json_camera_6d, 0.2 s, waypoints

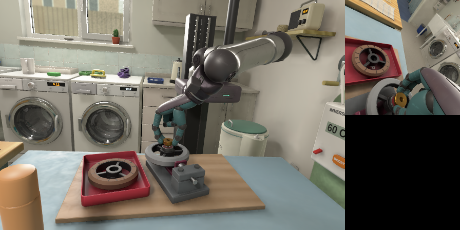R -12 68 591, -7 96 27, -91 -17 38, 22, tips 14 28 124, 24 65 125, 6 65 125, -10 41 63, -21 39 57. Camera 330, 7 -96 -28
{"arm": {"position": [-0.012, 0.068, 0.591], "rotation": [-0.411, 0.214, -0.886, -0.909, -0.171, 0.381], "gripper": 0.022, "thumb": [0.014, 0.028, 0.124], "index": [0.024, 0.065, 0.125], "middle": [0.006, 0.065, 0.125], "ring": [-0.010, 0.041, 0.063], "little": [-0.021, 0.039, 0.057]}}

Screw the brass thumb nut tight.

{"arm": {"position": [-0.012, 0.067, 0.592], "rotation": [-0.871, 0.069, -0.486, -0.485, -0.275, 0.830], "gripper": 0.007, "thumb": [0.016, 0.040, 0.121], "index": [0.023, 0.060, 0.124], "middle": [0.006, 0.058, 0.123], "ring": [-0.010, 0.041, 0.061], "little": [-0.020, 0.040, 0.055]}}
